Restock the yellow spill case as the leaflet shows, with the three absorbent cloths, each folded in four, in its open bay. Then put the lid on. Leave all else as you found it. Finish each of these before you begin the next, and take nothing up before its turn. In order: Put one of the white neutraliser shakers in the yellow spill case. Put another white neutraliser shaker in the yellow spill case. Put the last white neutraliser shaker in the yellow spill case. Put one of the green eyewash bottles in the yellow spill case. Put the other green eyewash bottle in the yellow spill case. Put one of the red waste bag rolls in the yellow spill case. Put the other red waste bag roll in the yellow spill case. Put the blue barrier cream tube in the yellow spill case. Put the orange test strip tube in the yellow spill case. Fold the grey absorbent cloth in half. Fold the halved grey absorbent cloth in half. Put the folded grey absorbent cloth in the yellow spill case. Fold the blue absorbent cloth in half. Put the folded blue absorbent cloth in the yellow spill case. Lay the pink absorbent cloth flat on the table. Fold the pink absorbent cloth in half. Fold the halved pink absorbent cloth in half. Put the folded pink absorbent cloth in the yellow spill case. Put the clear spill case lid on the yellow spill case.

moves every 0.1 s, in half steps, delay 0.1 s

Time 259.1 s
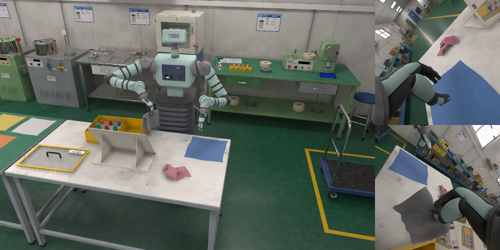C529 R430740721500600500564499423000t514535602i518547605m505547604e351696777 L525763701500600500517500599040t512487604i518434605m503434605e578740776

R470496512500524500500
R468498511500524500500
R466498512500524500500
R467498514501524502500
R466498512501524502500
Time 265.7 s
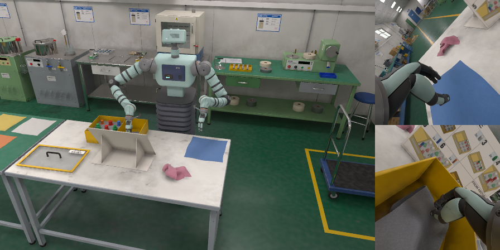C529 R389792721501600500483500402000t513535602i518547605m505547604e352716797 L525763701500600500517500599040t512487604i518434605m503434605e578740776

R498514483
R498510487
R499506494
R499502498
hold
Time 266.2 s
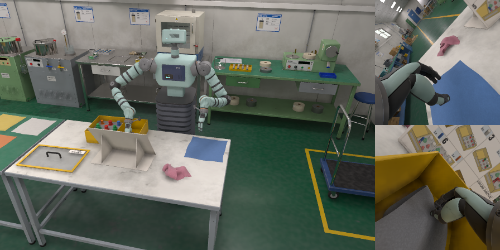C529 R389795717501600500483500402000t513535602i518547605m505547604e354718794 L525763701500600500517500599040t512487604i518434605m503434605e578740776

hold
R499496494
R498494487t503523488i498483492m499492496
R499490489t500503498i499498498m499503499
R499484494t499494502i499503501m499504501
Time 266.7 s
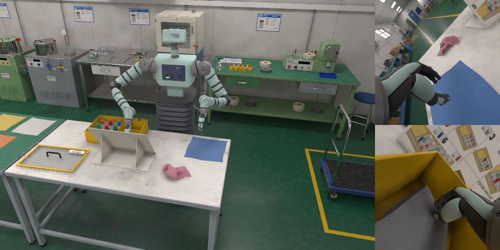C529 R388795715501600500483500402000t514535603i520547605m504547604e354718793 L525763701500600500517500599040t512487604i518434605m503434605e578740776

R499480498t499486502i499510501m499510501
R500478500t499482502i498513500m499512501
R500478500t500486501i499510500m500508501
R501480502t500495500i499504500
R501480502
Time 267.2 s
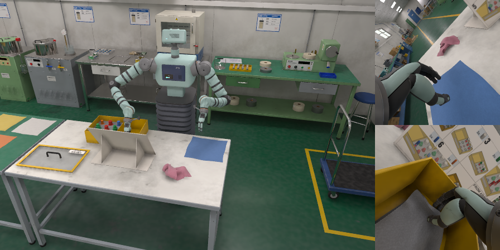C529 R388790714500600500482500402028t512519605i517560605m503559605e353715793 L525763701500600500517500599040t512487604i518434605m503434605e578740776

R501480502
R499480503t500501500
R502480504
R502486504
hold
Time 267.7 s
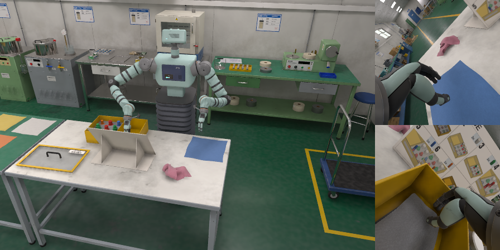C529 R388786714501600500483500402027t513520604i517559605m504559606e351713793 L525763701500600500517500599040t512487604i518434605m503434605e578740776

hold
hold
R501482502
R503464505t500499500i501501500m500501500
R506446508e485466501
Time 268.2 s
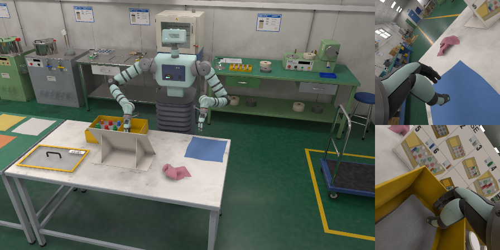C529 R388782715500600500483500402027t513520604i517559605m504559606e350711794 L525763701500600500517500599040t512487604i518434605m503434605e578740776

R510434511t500497500i500502500m500502500e484460499
R516434510i500502500m500502500e487466500
R522442509i500502500e491476495
R533456509t500497500i500503500m500503500e499490489
R547468506t500498500i500502500e508506480
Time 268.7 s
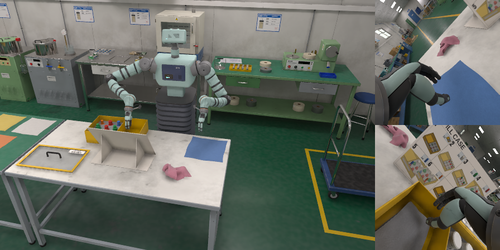C529 R394766717500600500483500402033t512517604i518562605m504562606e347704793 L525763701500600500517500599040t512487604i518434605m503434605e578740776

R565474502t500496500i500504500m500504499e518520467
R579478498t500498500i500502500m500502500
R590482497t500496500i500504500m500504500
R598484495t500498500i500502500m500502500
R599488493t500495500i500505500m500504500
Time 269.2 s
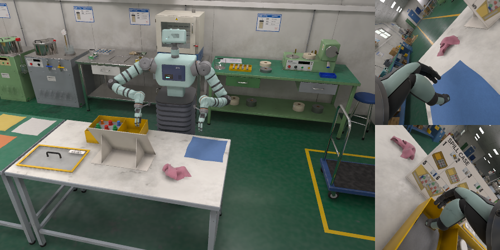C529 R416761716500600500482500402041t512513604i518566606m503567606e357713780 L525763701500600500517500599040t512487604i518434605m503434605e578740776

R594490493t500498500i500502500m500502500
R590494492t500496500i500503500m500503500e564532443
R585498492i500502500
R581500492m500502500
R579502493
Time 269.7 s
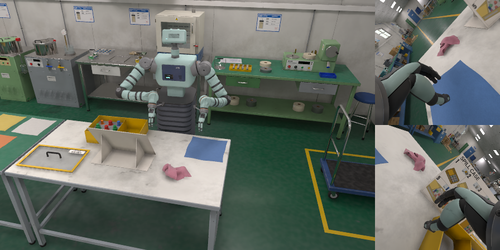C529 R440761714500600500482500402049t512508604i518570606m503570605e375723765 L525763701500600500517500599040t512487604i518434605m503434605e578740776

R578506491
R578510491498498501500
R580512491e572510470
R577514490e570506471
R569516491e564506480
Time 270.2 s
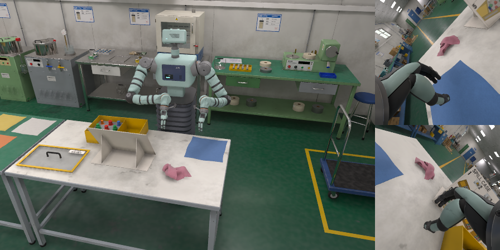C529 R463764711499600500483500401050t512508604i518570606m503571605e396727757 L526763701500600500517500599040t512487604i518434605m503434605e578740776

R558514492e556504487
R544510494e542500491
R528508498e528500493
R513502500
hold
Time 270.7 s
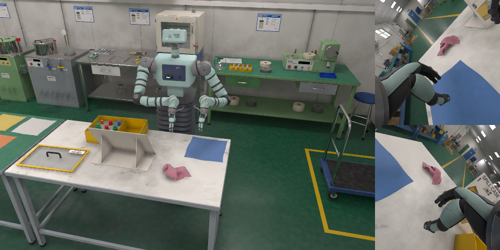C529 R474768709499600500483500401050t512508604i518570606m503571605e406728755 L526763701500600500517500599040t512487604i518434605m503434605e578740776

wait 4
R497498504
hold
hold
hold
B500504500
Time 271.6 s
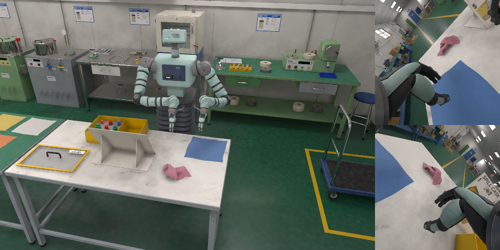C529 R474768709500600500483500401050t512508604i518570606m503571605e406728755 L526763701500600500517500599040t512487604i518434605m503434605e578740776

B500515501
B500530502
B500543503
B501551504
B501554504
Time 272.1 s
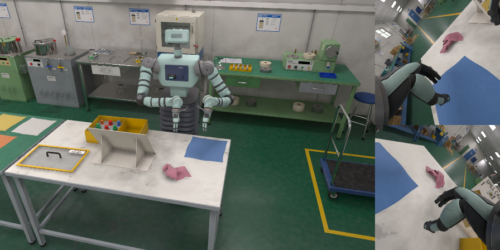C529 R488768707500600500484500401050t512508604i518570606m503571605e425728751 L540762699500600500516500599040t512487604i518434605m503434605e596740774

B500550504
B500541503
B500528502
R483496506 B500512501
hold
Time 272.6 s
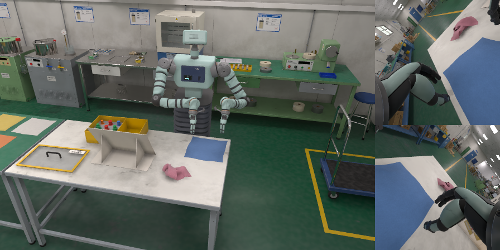C529 R513768703499600500485500401050t512508604i518570606m503571605e442728748 L565763696499600500515500599040t512487604i518434605m503434605e614740772

hold
hold
hold
hold
hold
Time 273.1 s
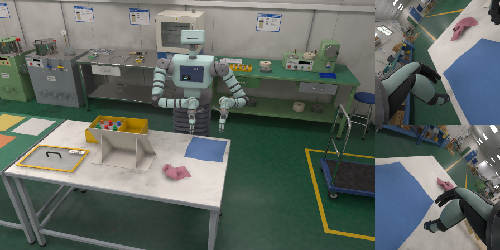C529 R511768703500600500485500401050t512508604i518570606m503571605e443728748 L563763696500600500515500599040t512487604i518434605m503434605e614740772

hold
hold
hold
R498504501 L497504499
R503512501500502500500 L498514496500502500500t500502500i500499500m500499500
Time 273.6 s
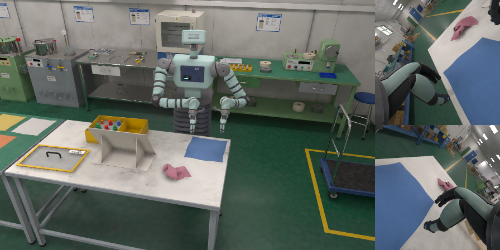C529 R511768703500600500485500401050t512508604i518570606m503571605e443728748 L563763696500600500515500599040t512487604i518434605m503434605e614740772

R504520500500504500500 L497524495
R504526498500504500500 L494530492500504500500t500502500i500498500m500498500
R501532497500504500500 L490538489500506500500
R501538497500506500500 L490544489497504499500t500502500i500498500m500498500
R501540497499506498500 L491544491497504499500i500498500
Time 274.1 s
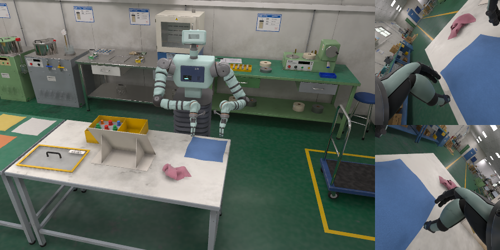C529 R513776702499600500481500402050t512508604i518570606m503571605e446730749 L562772693500600501519499598044t512489604i518433605m503432605e612741772

R499540498499506498500 L491546491500506500500t500503500i500498500m500498500
R499538498500506500500e512502501 L493546490500506500500i500498500m500498500
R501538497500504500500e513500500 L492546493498504501500
R499540498e512504503 L493546495498504501500
R497538499e511504504 L494546496
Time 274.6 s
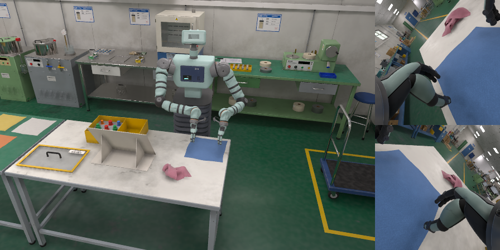C529 R513788701500600500476500403050t512508604i518570606m503571605e450731750 L561786690500600500523500597049t512491604i518430605m503430605e610743772

R498534501e510504502 L494542496
R498528501 L495536498
R497522499 L497526499
R497514499 L498516501
hold
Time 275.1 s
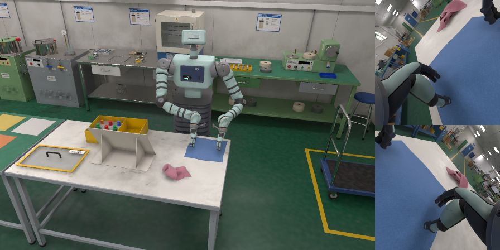C529 R513797700500600500477500403050t512508604i518570606m503571605e452732751 L560797689500600500524500597049t512492604i518430605m503430605e607745772

hold
hold
R499498503
L498498501
R499500503 L498502501
R499506503 L498508501
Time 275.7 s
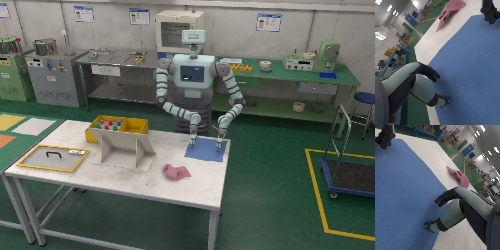C529 R513798700500600500477500403050t512508604i518570606m503571605e452733751 L560798689500600500524500597049t512492604i518430605m503430605e607745772

R499508503 L499512503
R498506501 L499514503
L499512503
L499512503t501500500i500499500
R498500501 L499508503
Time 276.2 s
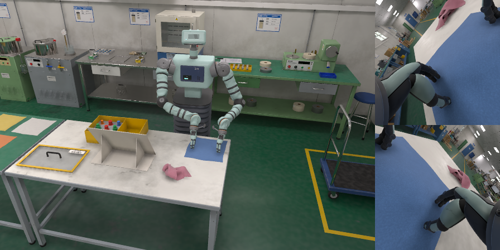C529 R513800700500600500477500403050t512508604i518570606m503571605e453733751 L559800688500600499524501597049t512492604i518430605m503430605e606745772

R500500500500502500500 L499506503m501498501
R500500500 L501504502t502500501
R498500501
R498500501
L499502503
R498502501 Lt502500500m500498501
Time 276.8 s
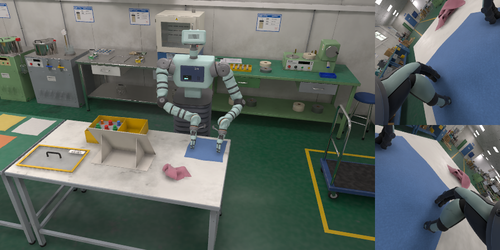C529 R513800700500600500476500403050t512508604i518570605m503570605e453733752 L560800689500600500524500597049t512492605i518429605m504430605e606745772

hold
Rt501500500
Rm500501500
Lm500498501
Lt501501500
Lm500497501
Rt500504500i500498500m500499500 Lt500497500i500503500m500501500
Rt501512500i500493500m500496500 Lt500489500i500507500m500503500
Rt501519498i500488499m500494500 Lt501482498i499512499m500506499
Rt501519497i500487498m500493499 Lt501482497i499511499m500507499
Rt501514497i500489498m500493499 Lt501484497i500510499m500508499
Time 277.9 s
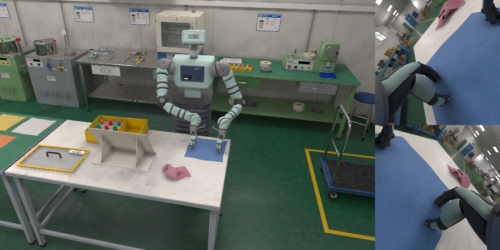C529 R513800700500600500476500403033t513520604i518563605m503567605e453733752 L559800689500600500524500597034t513482604i517438605m504433605e606745772

Rt500505499i500494499m500494499 Lt500493499m500506500
Rt500499501i500498501m500496501 L499502503t500500501i500502500
R497500504t500496502i500500501 L500502504m500503500
R497502504 Lt500504501m500502501
Rm500498500 L500504504i500499501
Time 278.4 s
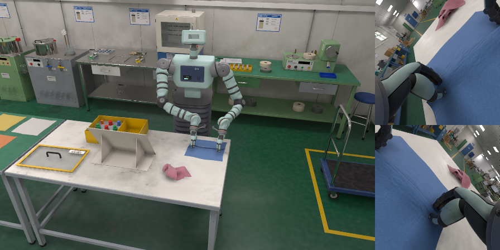C529 R513800700500600500476500403019t513526603i518556605m504559605e453733752 L559800688499600499524501597018t513473603i517444604m504441604e606745772

Rt500497500i500501500m500499500 Lt500504501
Rt499494501i500504501m500502501 L501504502t500507501i500495501m500497501
Rt499489501i500507501m500506501 Lt499511502i501492501m500494501
R498502501t499489501i500508501m500507501 Lt499512501i501490501m500493501
Rt500489501i500509501m500507501 Lt499512501i501491501m500493501
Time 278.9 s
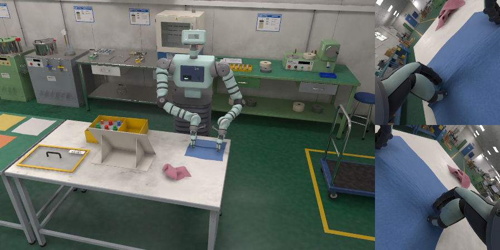C529 R513800700500600500476500403030t513519604i518560605m504562605e453733752 L559800689499600499524501597028t513480604i518439605m504438605e606745772

Rt500491500i500507500m500506500 Lt500510500i500493500m500494500
Ri500506500 Lt500508500i500494500
L501504502t500506500i500495500
Rt501506500i500498500m500499500 Lt500496500i500502500m500500501
Rt501518498i500490499m500495500 Lt501484498i500509499m500505500
